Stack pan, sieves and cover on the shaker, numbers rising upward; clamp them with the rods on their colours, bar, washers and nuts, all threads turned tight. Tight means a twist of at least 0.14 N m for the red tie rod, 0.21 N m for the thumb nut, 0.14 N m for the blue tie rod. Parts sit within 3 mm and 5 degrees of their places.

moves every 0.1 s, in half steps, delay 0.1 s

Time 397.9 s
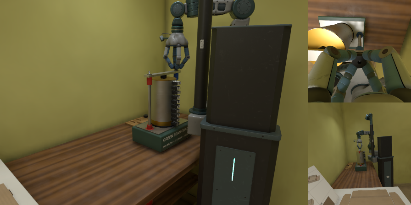C516 R526528527500600500600500509024t500478657i522500657m500521657r479500657e597463515

R500498500500432500500t500497500i503500500m500503500r497500500
R500498500500410500500t500495500i505500500m500505500r495500500
R501500498500396500500t500495500i505500500m500507500r494500500
R500500500500390500500m500505500r496500500
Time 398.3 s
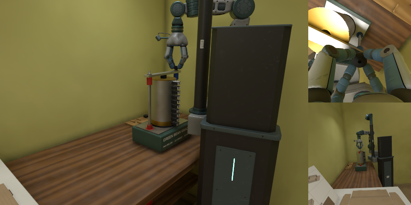C516 R526528527500600500581500559033t500474657i526500657m500525658r475500657e597463515

R500500500500390500500t500499500m500502500
R500500500500390500500
R500500500500390500500
R500500500500390500500
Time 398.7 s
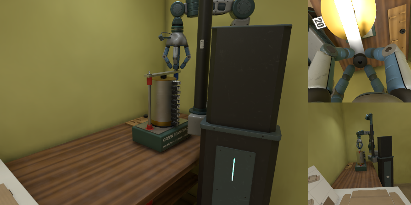C516 R526528526500600500511500599038t500472657i529500657m500529658r472500657e597463515

R500500500500390500500
R500500500500390500500
R500500500500388500500
R500500500500388500500
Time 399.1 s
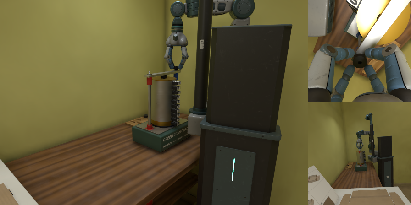C516 R526528526500600500435500576038t500472657i529500657m500529658r472500657e597463515

R500500500500390500500
R500500500500390500500
R500500500500390500500
R501500498500390500500
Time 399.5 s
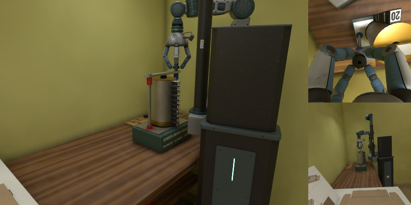C516 R526528527500600500400500503038t500472657i529500657m500529658r472500657e597463516

R501500498500390500500
R500498500502390501500
R500498500502390501500
R500500500500390500500
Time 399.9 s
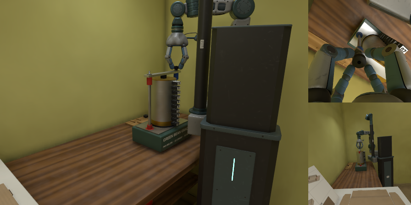C516 R526528526500600500430500428038t500472657i529500657m500529658r472500657e597463516

R500500500500390500500
R500500500500390500500
R501500498500390500500
R500500500502390501500
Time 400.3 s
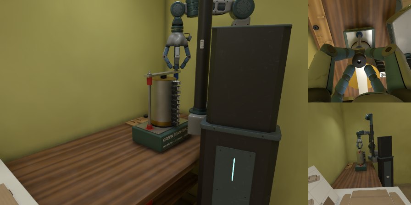C516 R526528526500600499505499400038t500472657i529500657m500529658r472500657e597463516

R500500500502390501500
R502500501500390500500
R500500500500396500500
R500500500500434500500
